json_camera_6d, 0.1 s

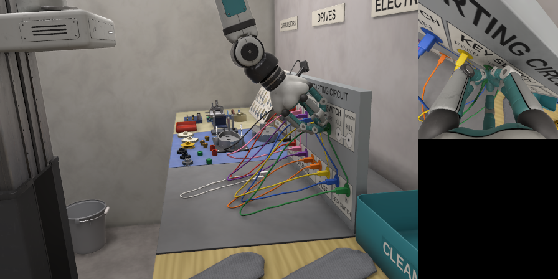R 270 -35 885, 73 66 18, -20 46 -87, 4, tips 0 -9 142, 6 -2 141, 5 7 141, -3 12 143, -11 -8 144. Base. Camera 416, -6 -97 -25
{"arm": {"position": [0.270, -0.035, 0.885], "rotation": [0.656, -0.593, -0.466, -0.202, 0.457, -0.866], "gripper": 0.004, "thumb": [0.000, -0.009, 0.142], "index": [0.006, -0.002, 0.141], "middle": [0.005, 0.007, 0.141], "ring": [-0.003, 0.012, 0.143], "little": [-0.011, -0.008, 0.144]}, "base": [0.000, 0.000, 0.000]}

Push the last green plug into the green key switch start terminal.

{"arm": {"position": [0.274, -0.036, 0.885], "rotation": [0.639, -0.609, -0.471, -0.196, 0.462, -0.865], "gripper": 0.024, "thumb": [0.000, 0.012, 0.124], "index": [-0.023, 0.007, 0.112], "middle": [-0.014, -0.019, 0.113], "ring": [0.015, -0.020, 0.109], "little": [0.022, 0.009, 0.110]}, "base": [0.000, 0.000, 0.000]}
